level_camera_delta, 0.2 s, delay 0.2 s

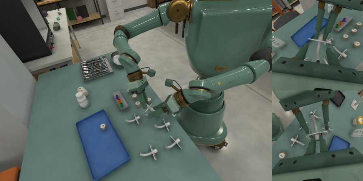R -24 493 428, 22 84 -49, -35 -40 -85, 14. L 10 512 402, -82 57 6, 35 42 84, 60. Camera 660, -9 68 73, 99 13 0

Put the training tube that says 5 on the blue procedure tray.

R482491509500501499486 L537473498
